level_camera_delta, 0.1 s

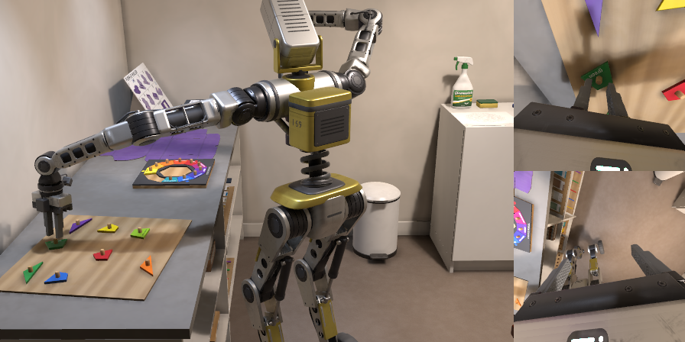R 129 439 2254, 0 100 0, 83 0 56, 110. L -611 744 1532, -5 100 -9, 88 0 -47, 28. Base. Camera 794, -1 35 94, 100 3 0

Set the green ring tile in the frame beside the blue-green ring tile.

R500500500 L499503500500500500500 B500500500
